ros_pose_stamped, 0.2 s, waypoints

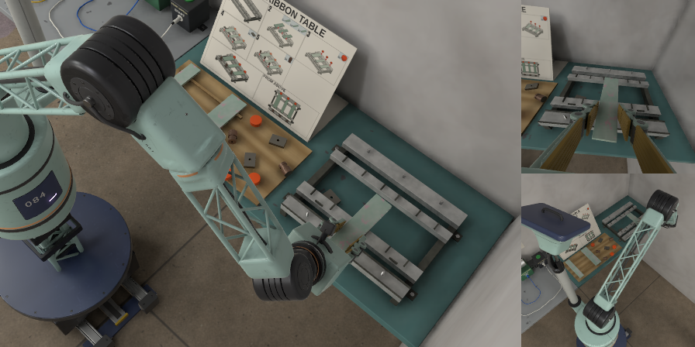R 831 392 130, 1 76 -66, 100 -3 -2, 48. Base. Camera 1012 -201 1349, -31 41 -86, 74 67 5
pose: {position: {x: 0.8309, y: 0.3920, z: 0.1299}, orientation: {x: -0.655, y: -0.631, z: -0.290, w: 0.297}}
gripper: {position: 0.0481}
base: {forward: 0.0000, left: 0.0000, turn_left: 0.000}

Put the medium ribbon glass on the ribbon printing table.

pose: {position: {x: 0.8748, y: 0.4366, z: 0.1299}, orientation: {x: -0.663, y: -0.617, z: -0.312, w: 0.288}}
gripper: {position: 0.0347}
base: {forward: -0.0005, left: 0.0000, turn_left: 0.000}
